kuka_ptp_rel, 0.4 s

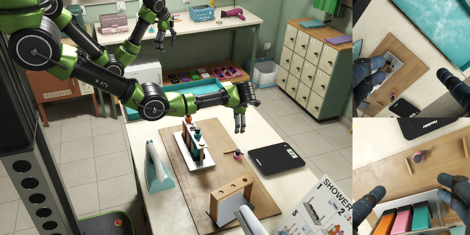R joints 0 44 47 46 -76 99, 750 -129 217, 9 10 -99, -26 -96 -12, 70, tips 0 -44 146, 12 43 147, -12 43 147. L joints 2 26 121 -24 -111 -159, 556 277 434, 0 0 -100, 79 62 0, 69, tips 0 44 146, 12 -43 147, -12 -43 147. Torso joints 832. Base. Camera 236 -1040 1006, 21 78 -59, 96 -28 -3

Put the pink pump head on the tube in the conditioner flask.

R: PTP_REL {A1 -0.62, A2 -1.51, A3 1.95, A4 -4.70, A5 10.76, A6 16.72}
R: GRIP(70.0)
L: GRIP(70.1)
